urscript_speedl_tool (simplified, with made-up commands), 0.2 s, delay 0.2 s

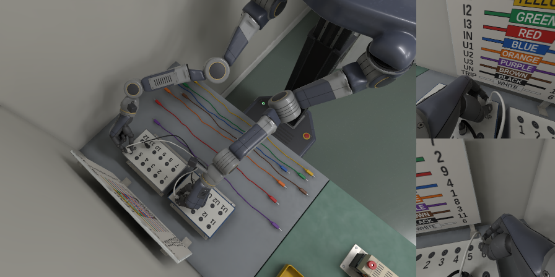R -354 976 311, 25 73 -64, -92 -4 -40, 0, tips 16 37 124, 16 57 126, 7 45 63, -10 43 56, -22 42 51. L -152 976 127, -68 73 8, 15 3 99, 0, tips 16 -37 123, 16 -57 126, 6 -45 62, -10 -43 55, -22 -42 51. Base. Camera 1082, -4 94 34, 100 5 0

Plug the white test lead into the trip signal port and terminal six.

right: speedl(in_tool([-0.003, 0.001, 0.007, 0.03, 0.03, -0.05]), a=5)
right: rq_move(255)
right: set_thumb([0.000, 0.000, 0.000])
right: set_index([0.000, 0.000, 0.000])
right: set_middle([0.000, 0.000, 0.000])
right: set_ring([0.000, 0.000, 0.000])
right: set_little([0.000, 0.000, 0.000])
left: speedl(in_tool([-0.008, 0.002, 0.003, -0.02, -0.04, 0.02]), a=5)
left: rq_move(255)
left: set_thumb([0.005, -0.002, -0.005])
left: set_index([0.002, 0.005, -0.005])
left: set_middle([0.000, 0.000, 0.000])
left: set_ring([0.000, 0.000, 0.000])
left: set_little([0.000, 0.000, 0.000])
set_base([0.000, 0.000, 0.00])
